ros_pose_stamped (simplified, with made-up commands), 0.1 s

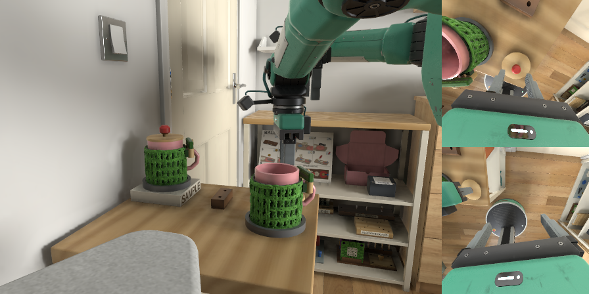R 403 -190 1022, -1 -1 -100, 0 -100 1, 110. L 482 -12 873, -1 0 -100, 0 -100 0, 46. Camera 588 691 1070, 5 -98 -21, -100 -5 -1
right_pose: {position: {x: 0.4026, y: -0.1901, z: 1.0224}, orientation: {x: 1.000, y: 0.000, z: -0.003, w: 0.003}}
right_gripper: {position: 0.1100}
left_pose: {position: {x: 0.4820, y: -0.0121, z: 0.8729}, orientation: {x: -1.000, y: -0.002, z: 0.005, w: 0.002}}
left_gripper: {position: 0.0460}

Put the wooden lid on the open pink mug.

right_pose: {position: {x: 0.4025, y: -0.1901, z: 1.0223}, orientation: {x: 1.000, y: 0.000, z: -0.003, w: 0.003}}
left_pose: {position: {x: 0.4817, y: -0.0125, z: 0.8618}, orientation: {x: -1.000, y: 0.003, z: 0.003, w: -0.001}}
